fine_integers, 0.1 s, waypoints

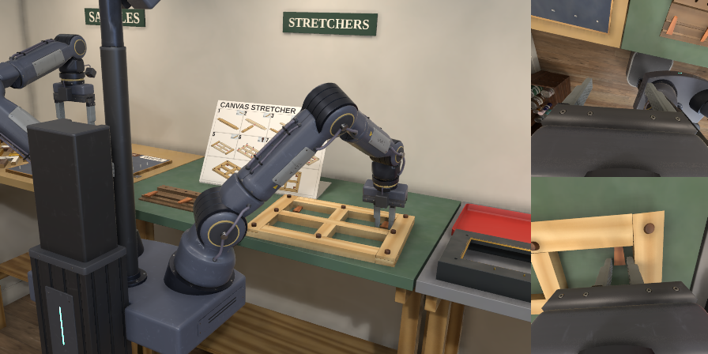R 495 -453 17, 24 1 -97, 8 -100 1, 26. L 202 397 240, 0 0 -100, 12 -99 0, 98. Base. Camera -840 -816 560, 83 46 -30, 49 -87 2
49520,-45303,1690,31156,1329,3770,2600,20192,39707,23975,-31356,-1813,31,9781,0,0,0

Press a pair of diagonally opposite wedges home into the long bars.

49520,-45303,2290,31150,1320,3797,2600,20683,38836,23975,-31384,-1800,137,9781,-45,0,0
